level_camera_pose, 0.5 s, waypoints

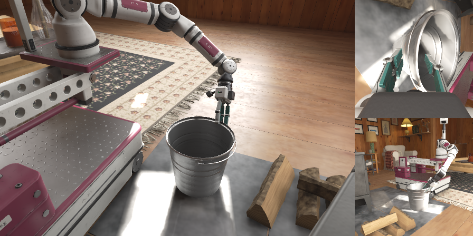R 187 628 917, -15 73 -66, -54 -62 -57, 52. Camera 886, 0 55 83, 100 0 0
R547657479485573434446438443052

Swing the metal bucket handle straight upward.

R546653478485573434443439445052
